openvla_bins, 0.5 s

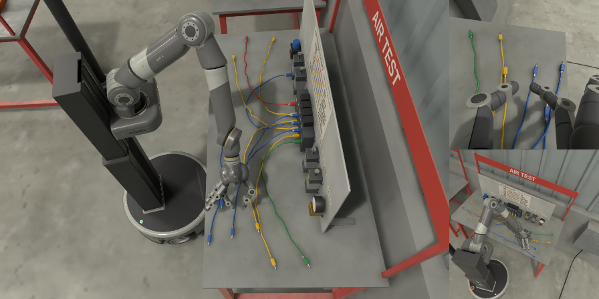R 55 213 1330, 14 94 32, -99 14 3, 21, tips 0 -23 175, 30 124 158, 0 21 178, -30 125 157. Base. Camera 1368, -8 -49 -87

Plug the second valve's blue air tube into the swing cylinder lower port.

110 170 142 133 147 165 34 128 128 128 128 128 128 128 128 128 128 128 128 128 128 128
